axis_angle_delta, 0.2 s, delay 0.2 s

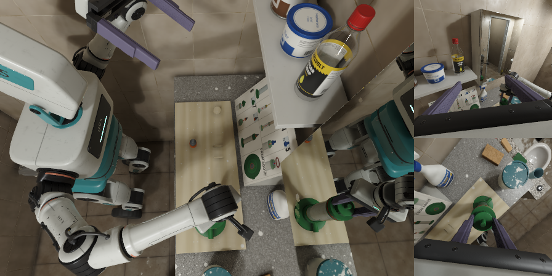R 537 -258 275, 1 0 -100, -74 -68 0, 53. L 419 29 669, 85 -43 -32, -38 -90 19, 128. Base. Camera 497 -325 1048, 1 38 -93, 100 6 3

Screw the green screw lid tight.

right position: 0.2 -0.1 -1.0; rotation: 0.00 0.01 -1.00 15.0; gripper: 4.3
left position: 0.2 -0.1 -0.1; rotation: 0.44 0.90 0.03 0.1
base: 0.0 0.0 0.0
